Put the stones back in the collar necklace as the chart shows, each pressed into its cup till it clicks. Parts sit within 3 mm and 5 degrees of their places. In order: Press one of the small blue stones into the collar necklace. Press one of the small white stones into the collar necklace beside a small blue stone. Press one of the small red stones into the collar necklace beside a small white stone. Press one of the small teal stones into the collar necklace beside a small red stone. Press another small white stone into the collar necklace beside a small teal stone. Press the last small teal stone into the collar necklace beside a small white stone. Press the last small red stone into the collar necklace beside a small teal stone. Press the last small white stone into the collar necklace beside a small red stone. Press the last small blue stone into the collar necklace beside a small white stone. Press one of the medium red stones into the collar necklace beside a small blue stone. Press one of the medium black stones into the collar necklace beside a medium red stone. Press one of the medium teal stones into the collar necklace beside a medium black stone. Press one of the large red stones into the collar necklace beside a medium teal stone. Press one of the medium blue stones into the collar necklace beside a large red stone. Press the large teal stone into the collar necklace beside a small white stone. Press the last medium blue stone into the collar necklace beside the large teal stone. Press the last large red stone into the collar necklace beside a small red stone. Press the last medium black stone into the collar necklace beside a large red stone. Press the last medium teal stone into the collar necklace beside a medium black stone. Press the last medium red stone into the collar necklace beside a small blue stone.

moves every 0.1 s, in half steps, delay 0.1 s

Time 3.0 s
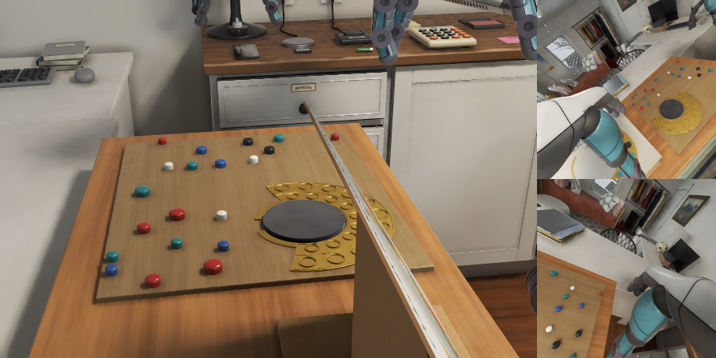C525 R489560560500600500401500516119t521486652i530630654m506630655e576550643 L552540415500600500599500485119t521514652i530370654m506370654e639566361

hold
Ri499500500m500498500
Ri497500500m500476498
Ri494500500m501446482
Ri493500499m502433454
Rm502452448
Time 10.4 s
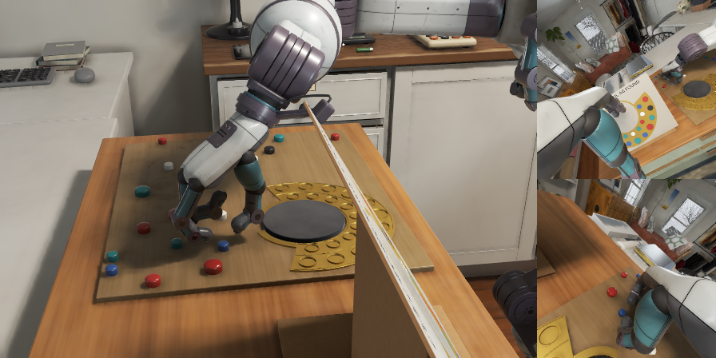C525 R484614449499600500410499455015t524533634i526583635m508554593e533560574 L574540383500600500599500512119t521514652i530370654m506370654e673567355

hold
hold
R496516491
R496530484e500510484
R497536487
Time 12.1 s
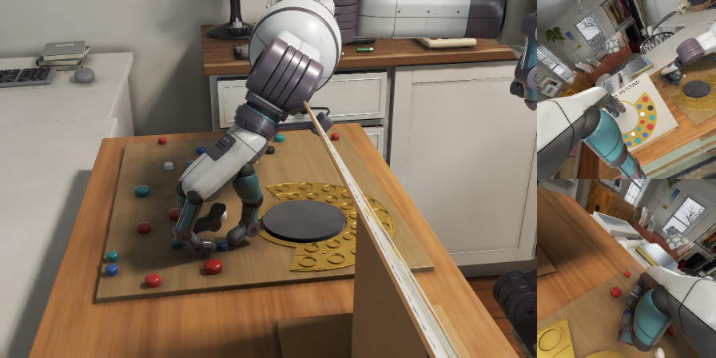C525 R484617447499600500411499455006t524539633i526576636m508554593e533562572 L574540384500600500599500512119t521514652i530370654m506370654e673567355

Rt500503500i500495500
Rt500504500i500495500
Rt500504500i500495500
Rt500500499i500499500
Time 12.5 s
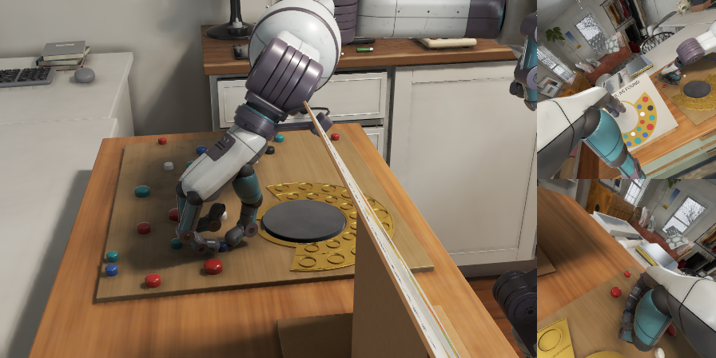C525 R484618447500600500411499455001t524541634i527571636m508554593e533562572 L574540384500600500599500512119t521514652i530370654m506370654e673567355

R500498500t501502498i501497498m500500499
R500492500t501504498i501496497m500499496
R501480502t501505498i501495497
R513470520500498500500t500506498m500500496
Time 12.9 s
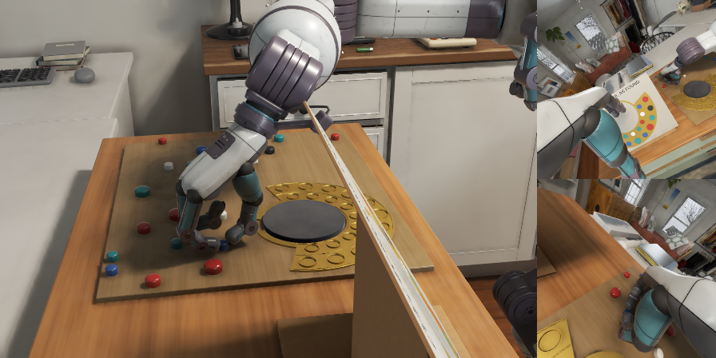C525 R484616447500600500411499455001t524541633i527571636m508554591e533562572 L574540383500600500599500512119t521514652i530370654m506370654e673567355

R527464540t500505498m500500496e501474546
R543472565500496500500t500504499i500497499m500500496e502476573
R556484581501494498500i500496498m500500496e504482588
R561498590501494498500t501505498i501496498m500500496
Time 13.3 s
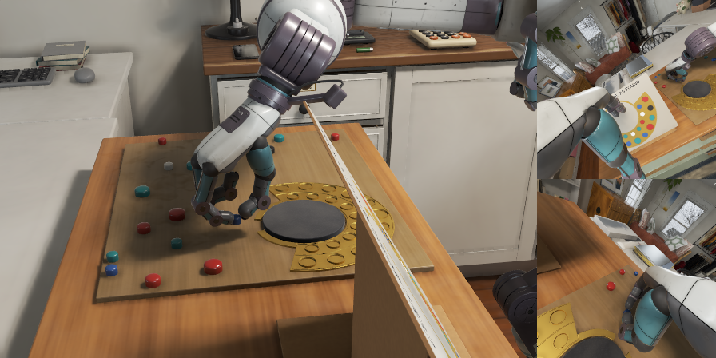C525 R490610456499600500411499454001t524541634i527571636m509554586e533557581 L574540383500600500599500512119t521514652i530370654m506370654e673567355

R561502590501494498500i501495498m500500496
R561502590501494498500t500506497i501495497m500500497
R562502588503494497500i501494497m500501497e519500596
R554502578503494497500e520496584
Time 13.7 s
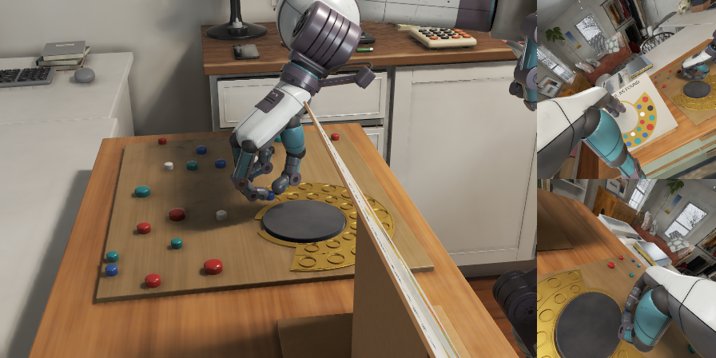C525 R502610474499600499413498450001t524541634i527571636m509554581e535558601 L574540383500600500599500512119t521514652i530370654m506370654e673567355

R542504561m500501498e517496562
R526512536501498498500e511504538
R511520515e504508516
R501520504t501505498i501495497
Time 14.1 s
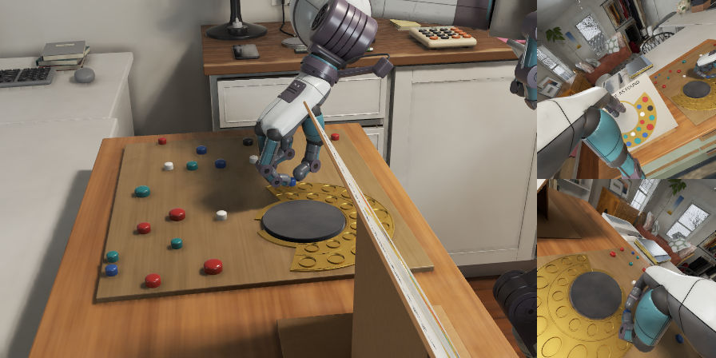C525 R510612485499600499415499448002t524541634i527571636m509555579e538558615 L574540384500600500599500512119t521514652i530370654m506370654e673567355

R500514500t501503499i501496498m500500501
Ri501497499m500500503
Rm500500504
Rm500499504
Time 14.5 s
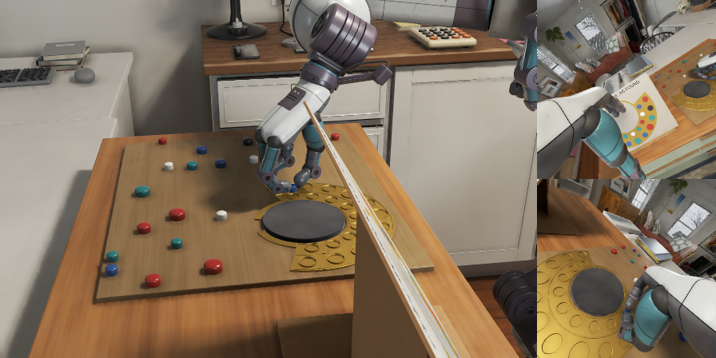C525 R510614485500600500415499448002t524541634i527570636m509555581e538559615 L574540384500600500599500512119t521514652i530370654m506370654e673567355

Ri500497498
hold
R500502500t500505498i500495497m500500501
R501506498t500507497i501493496m500501499
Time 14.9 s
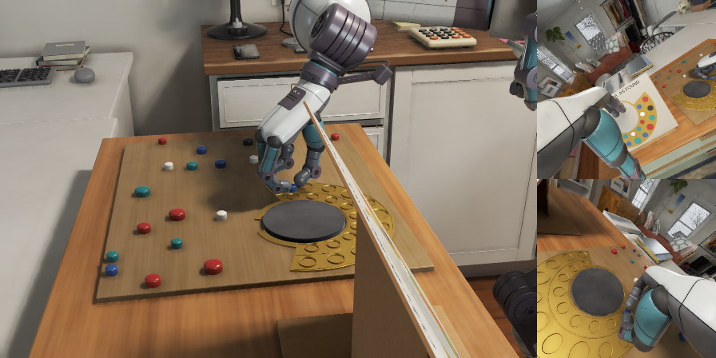C525 R510614485500600500415500448001t524541634i527571636m509554584e538559615 L574540383500600500599500512119t521514652i530370654m506370654e673567355

R501512498t501508496m500501497
R501514498i502492496
R500516500m500500497
R500520500
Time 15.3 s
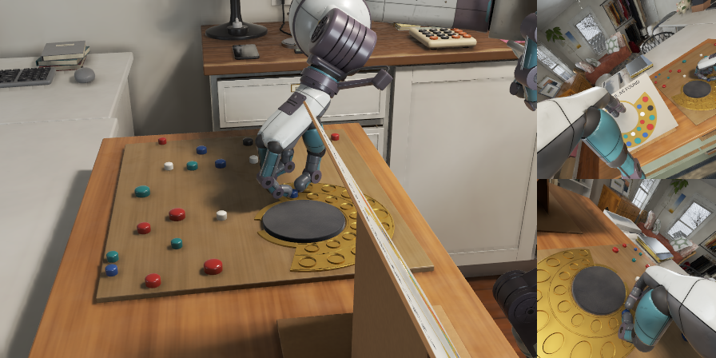C525 R510616485500600500415500448001t524541633i527570636m509555581e538560615 L574540384500600500599500512119t521514652i530370654m506370654e673567355

R500528500t501510496i501491495m500501498
R501530498t501512496i501490495
R501520498t502513495i502488494
R500508500t502515495i502486493
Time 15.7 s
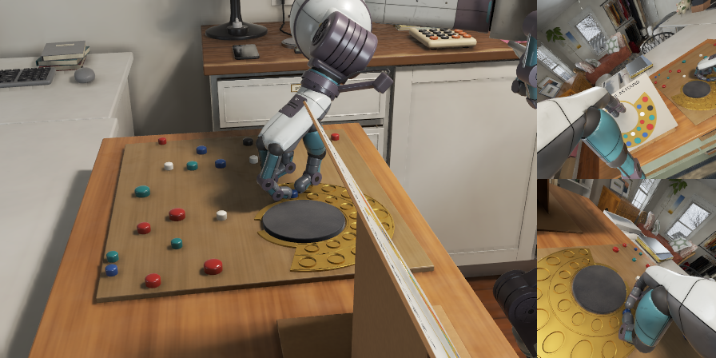C525 R510617485499600499415499448002t523541632i527571635m509556579e538562615 L575540384499600500599501512119t521514652i530370654m506370654e673567355

R500502500t503516494i503485492
R500502500t502517493
Ri503484491
R501502498
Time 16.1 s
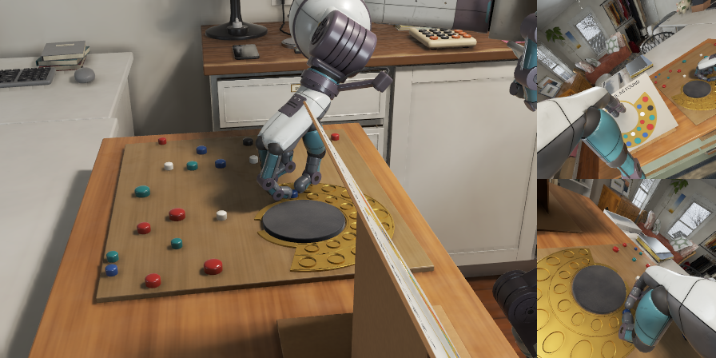C525 R510617485500600500415500448002t524541633i528570636m509556579e538561615 L574540384500600500599500512119t521514652i530370654m506370654e673567355

hold
Rt501512495i497488493
R501502498t502504498i497495497e500494500
R500498500t502499500i499501500e501490498
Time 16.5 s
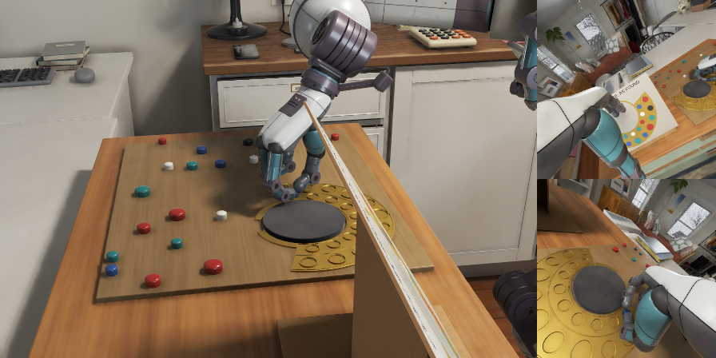C525 R510617485500600499415499448000t522542633i532569636m509556579e538561615 L574540383500600500599500512119t521514652i530370654m506370654e673567355

R498486501i500502500
R495472503500498500500t502499500
R476462514500490500500t501498500i500503500
R453464529500480500500t500496500i498507500m500499506
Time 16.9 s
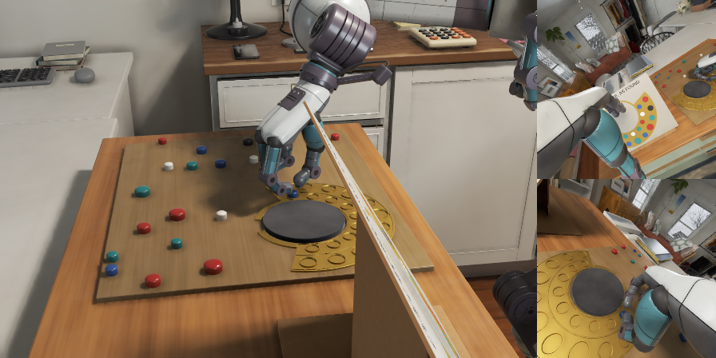C525 R509613485500600500415500447002t524541633i532571636m509556579e538559615 L574540383500600500599500512119t521514652i530370654m506370654e673566355

R424476546500470500500t500493500i497509499m500500507e518498550
R404490558500466500500t499492500i495510499m500500507e518508550
R395498564498464499500t500495500m500500507e517516546
R395500564498464499500i497504500m500499506
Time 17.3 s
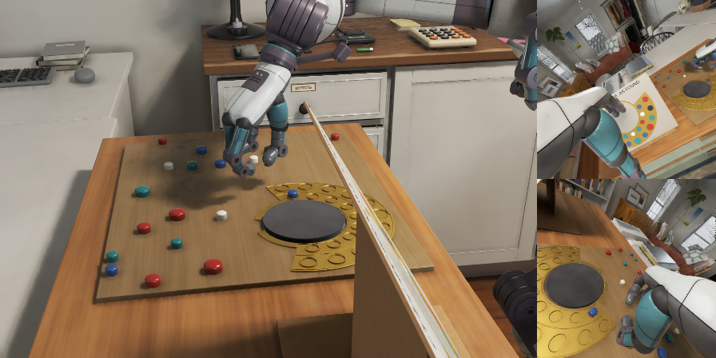C525 R494609494500600501428500431015t524533633i528581635m509556586e541558623 L574540384500600500599500512119t521514652i530370654m506370654e673567355

R395498564498462499500t500501500m500499505
R395500564499462502500t500501500i499500500
R395500564499464502500e497526495
R397500562499464502500m500500501e489522479
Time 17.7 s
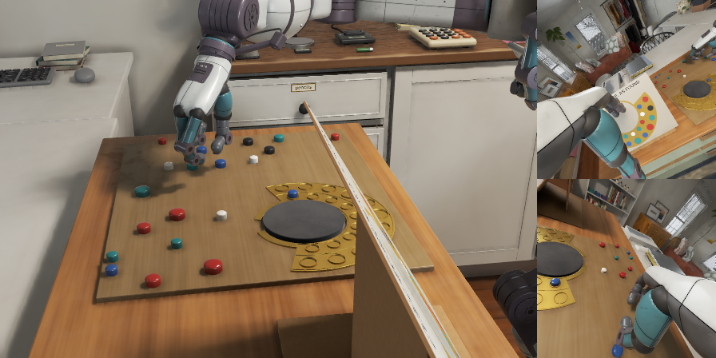C525 R473609507500600500449500414015t524533633i526583635m509555592e542564627 L574540384500600500599500512119t521514652i530370654m506370654e673567355

R412504554500468500500e489520472
R429510542500474500500e489522470
R459516524501486502500e492514481
R483522510501494502500e498512493
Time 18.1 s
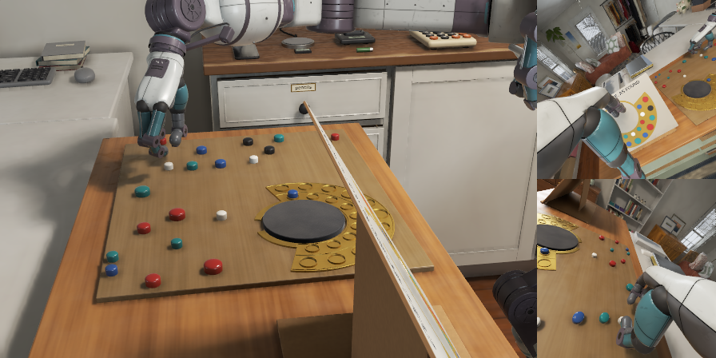C525 R456610517501600499467499406015t524533633i526583635m509555593e540568623 L574540384500600500599500512119t521514652i530370654m506370654e673566355

R498516501
R500510500
hold
hold
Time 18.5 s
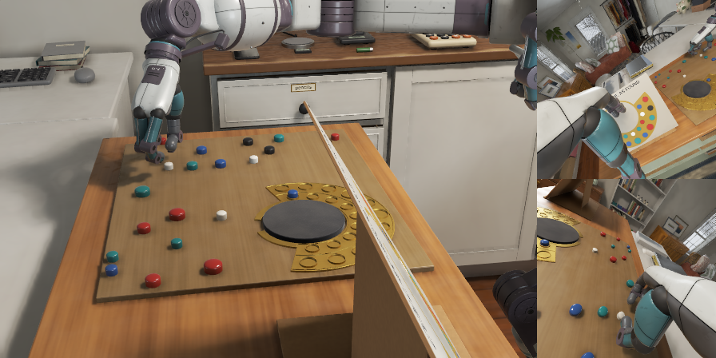C525 R455613518500600500468500405015t524533633i526583635m509555593e540570622 L574540384500600500599500512119t521514652i530370654m506370654e673566355

hold
hold
R504514499t500501500i500498500
R509526498t500505500i500495500
R507528498
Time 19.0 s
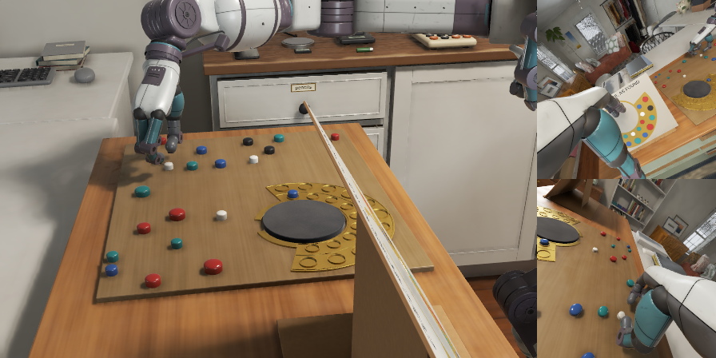C525 R456614517499600500468500405015t524533633i526583635m509555593e540571622 L574540383500600500599500512119t521514652i530370654m506370654e673566355

R502516499i501495500
R501506498i501495500
Rt500501500i501495500
Rt500502500i500495500
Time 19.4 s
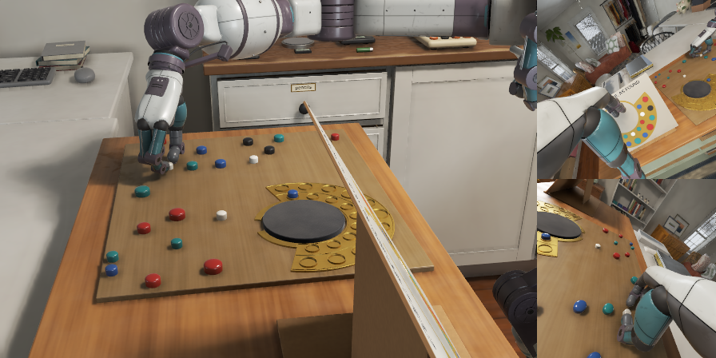C525 R456618517500600500468500405007t524538633i527576635m509555593e540573622 L574540384500600500599500512119t521514652i530370654m506370654e673567355

Rt500503500i500495500
Rt500504500i500495500
Rt500504500i501495500
Rt500500499i500499499
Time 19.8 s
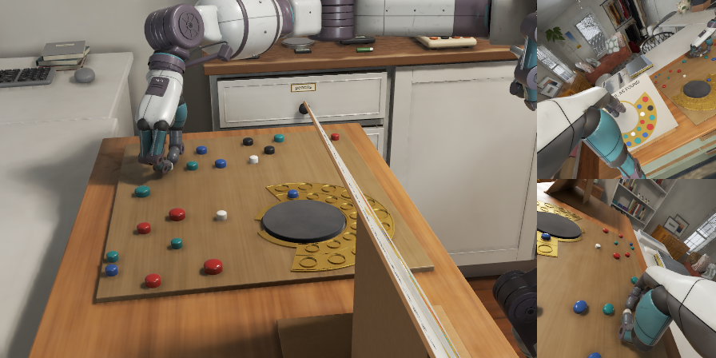C525 R456618517499600500468500405002t524541634i527571636m509555593e540573622 L574540384500600500599500512119t521514652i530370654m506370654e673567355

Rt500502498i500497498m500500498
R500494500t501505497i501496497m500499496
R504480499500498500500
R521466489500492500500t501506498i501495497m500500496
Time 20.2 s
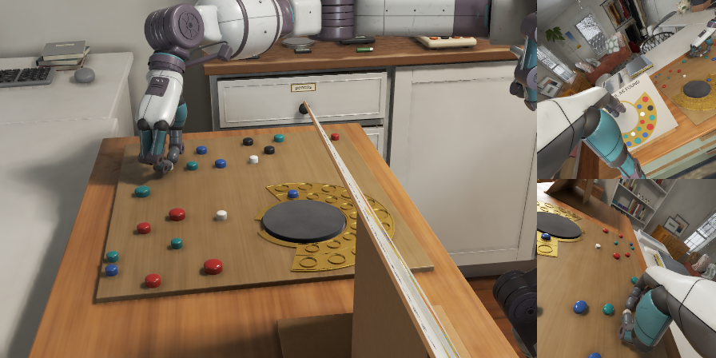C525 R456618517500600500468500405002t524540633i527570636m509554591e540573622 L574540384500600500599500512119t521514652i530370654m506370654e673567355

R543460476500482500500t500506498m500500496e500482500
R570470462500474500500m500500496e498484499
R587484450500470500500m500500496
R598498447501470498500
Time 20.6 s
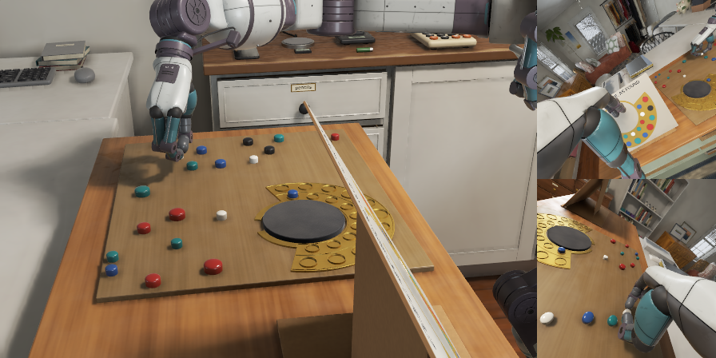C525 R464611513499600500478499402001t524541633i527570636m509554586e540570623 L574540384500600500599500512119t521514652i530370654m506370654e673566355

R599500445501470498500m500500496
R601502446501468498500e497508489
R601502444501468498500m500500497e494502484
R601500444501468498500m500501498e493502480
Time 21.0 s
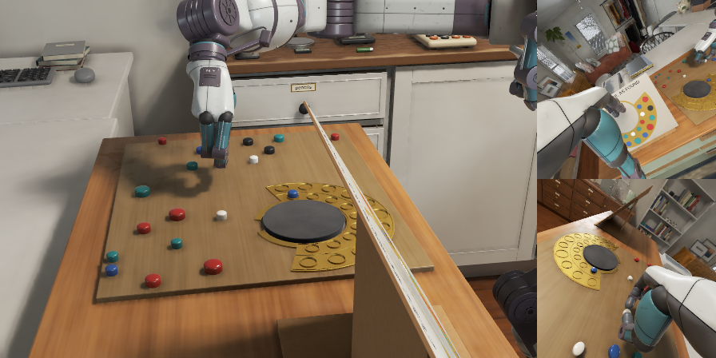C525 R484610502499600500499500400001t524541633i527571636m509554581e540571622 L574540384500600500599500512119t521514652i530370654m506370654e673566355

R601502446501468498500e491506477
R601500446499468498500e491506473
R597502447501470498500
R585502452501474498500
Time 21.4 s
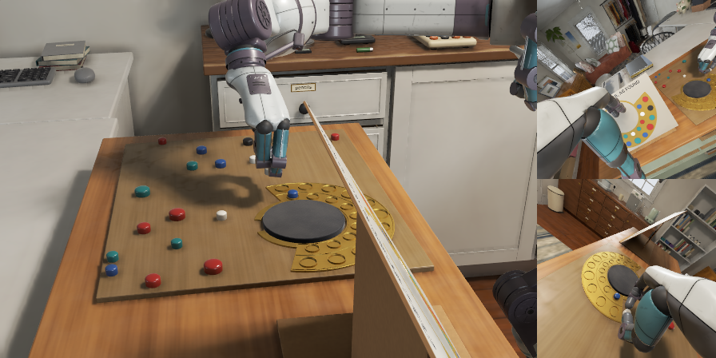C525 R504610491499600500521500402002t524541633i527571636m509555580e539572618 L574540384500600500599500512119t521514652i530370654m506370654e673567355

R568504462501478498500
R541512478499486498500
R517518490
R504518499
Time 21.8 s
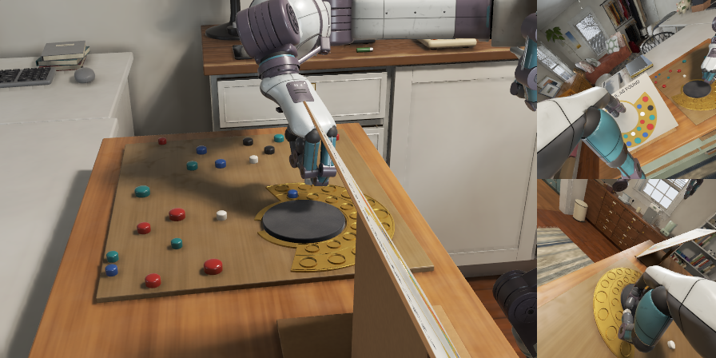C525 R518611483499600500536500407002t524541633i527571636m509555580e537574612 L574540383500600500599500512119t521514652i530370654m506370654e673566355

R500512500
hold
R501502498
hold
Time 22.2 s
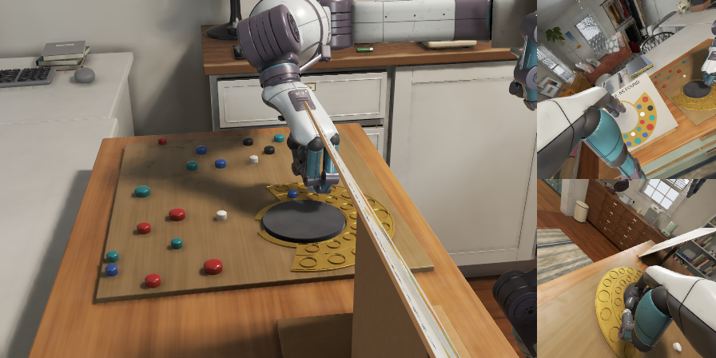C525 R519614483500600500536500407002t524541633i527571636m509555580e537576612 L574540384500600500599500512119t521514652i530370654m506370654e673567355

hold
hold
R501506502t501509496i502491495e501494504
R501512502t502514494i503486493m500500501
R502514501t502516493i503485492m500501500
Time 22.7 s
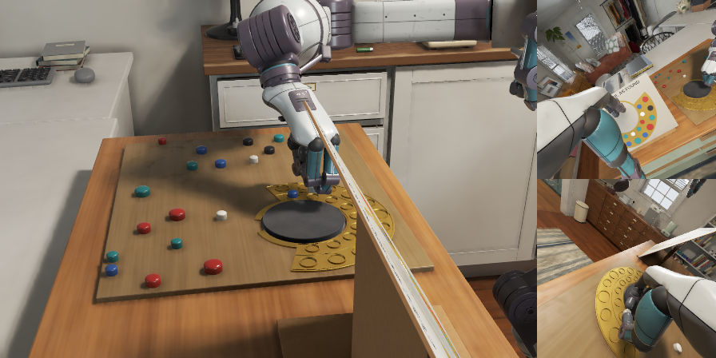C525 R519614483500600500536500407002t524541633i527570636m509555580e537575612 L574540384500600500599500512119t521514652i530370654m506370654e673567355

R500514500
R500518500t502516492i502484490
R500524500m500500499
R498528499
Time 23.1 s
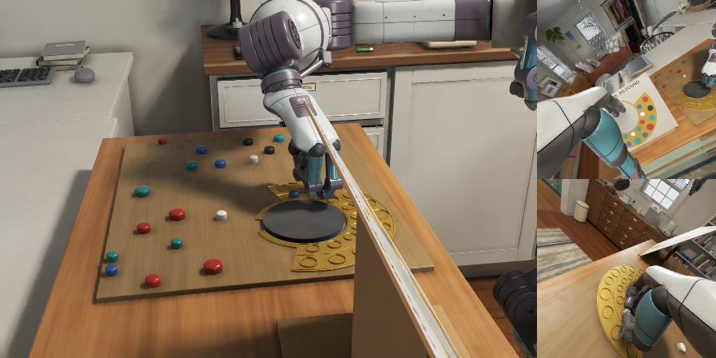C525 R519616483500600499536500407002t524541634i528570636m509556580e537576613 L574540384500600500599500512119t521514652i530370654m506370654e673566355

R498528499
R498516499
R498504501
R498502501
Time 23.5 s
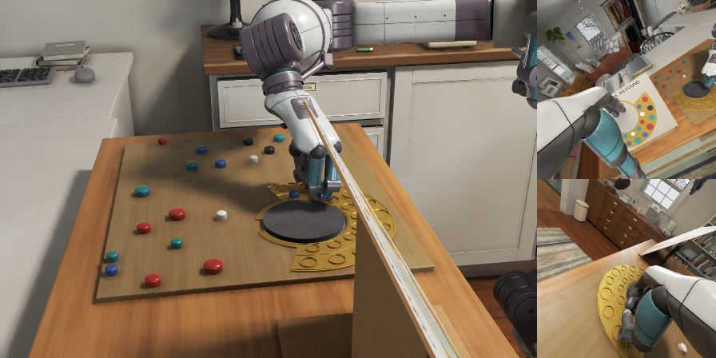C525 R519617483499600499536500407002t524540633i527570635m509556579e537577613 L575540384499600500599501512119t521514652i530370654m506370654e673567355

hold
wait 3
R498502499t501509497i502492496
R498498499t500501500i500499500
R498486499t500499500i500501500
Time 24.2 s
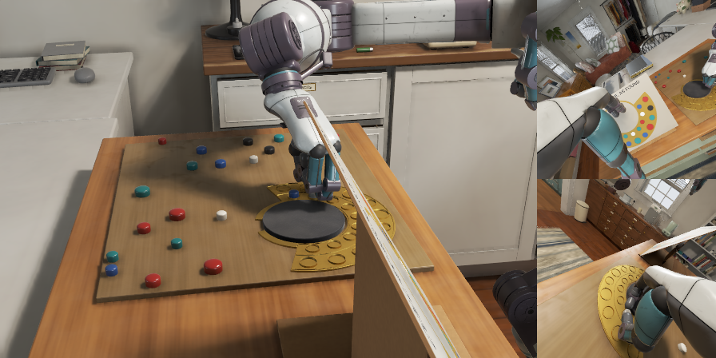C525 R519617483500600500536500407002t525540634i527570636m509556579e537577613 L574540384500600500599500512119t521514652i530370654m506370654e673567355

R495472503
R480464520500504500500t500498500i500502500e503474513
R461466537500512500500t500496500i499507500m500499506
R437476560500518500500t500493500i499509499m500498509
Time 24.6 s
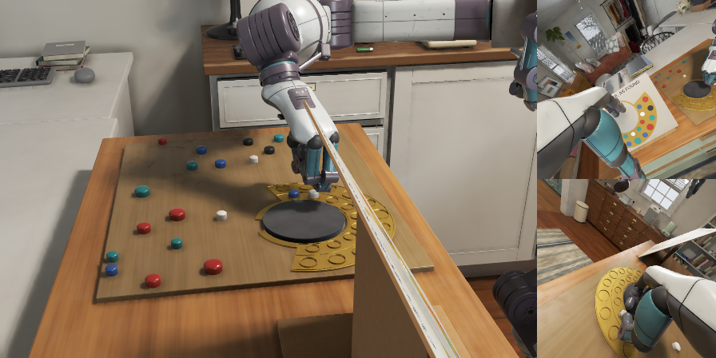C525 R518613484500600500536500407003t525540634i527571636m509556579e537574613 L574540383500600500599500512119t521514652i530370654m506370654e673566355

R423490573500520500500t500491501i499510499m500498509
R415496579500520500500t500495500m500500507e518496550
R415500579500520500500t500499499m500501505e517494546
R415500581500520500500t500502499m500501504e516494541
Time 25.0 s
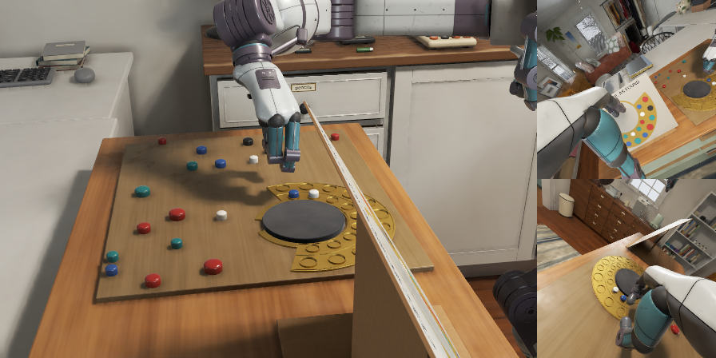C525 R504609498500600499523499403016t524531634i526582635m509554589e540573622 L574540384500600500599500512119t521514652i530370654m506370654e673567355

R415500579500522500500
R415498579502522501500
R415500579502520501500
R415500579502520501500e511494521
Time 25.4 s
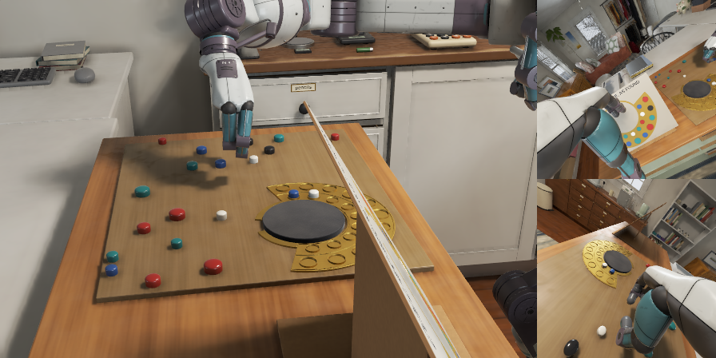C525 R487609514500600499509499400015t524533633i526583635m509555593e543572630 L574540384500600500599500512119t521514652i530370654m506370654e673567355

R415500579499522502500e508492519
R415498579499522502500e508490517
R415500579501520502500e507494512
R415500579501520502500e501492504
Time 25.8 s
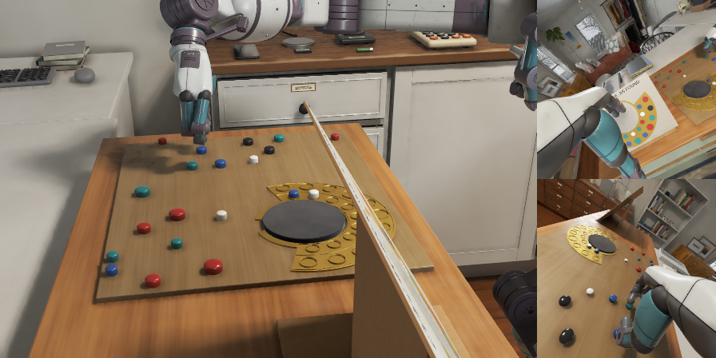C525 R470609530501600499494499400015t524533633i526583635m509555593e545572634 L574540384500600500599500512119t521514652i530370654m506370654e673567355

R418502578502520501500
R429504568502518501500
R443508553501514502500
R466516528501510502500
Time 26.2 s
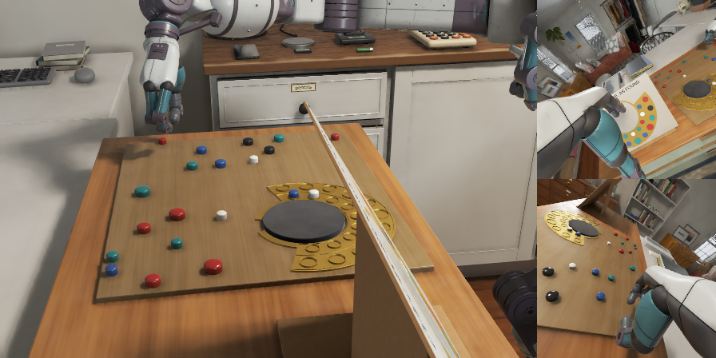C525 R453609545501600500481500402015t524533633i526583635m509555593e545571634 L574540384500600500599500512119t521514652i530370654m506370654e673567355

R485520511
R498520499
R501512498
hold
